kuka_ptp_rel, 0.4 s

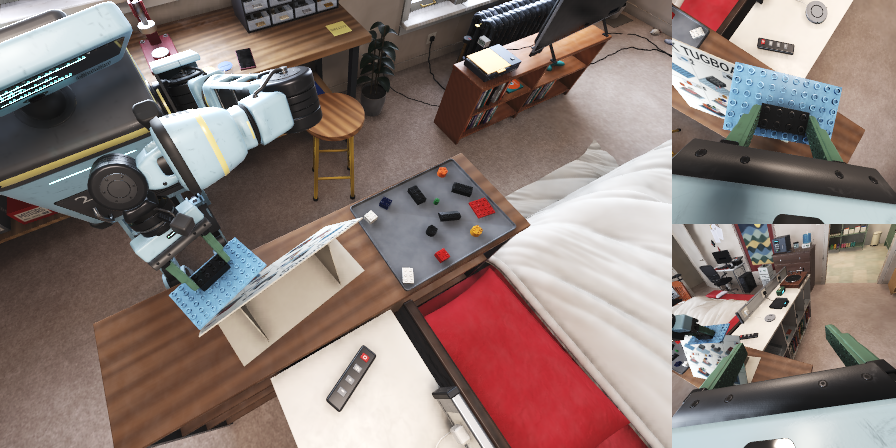R joints 57 79 20 141 -90 72 33, 388 -299 490, 86 39 -34, 42 -91 2, 110. L joints 137 29 -90 115 -94 98 101, 474 113 347, 46 15 -87, 29 -96 -1, 62. Torso joints 444. Base. Camera 773 201 896, -41 26 -87, 53 85 1

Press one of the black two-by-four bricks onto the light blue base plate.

R: PTP_REL {A1 0.05, A2 0.17, A3 -0.25, A4 -0.05, A5 -0.05, A6 -0.23, A7 0.02}
L: PTP_REL {A1 -0.04, A2 0.02, A3 -0.03, A4 -0.08, A5 -0.04, A6 -0.04, A7 -0.09}
L: GRIP(52.6)
SET_base({forward 1.9, left 7.1, turn_left 0.17})
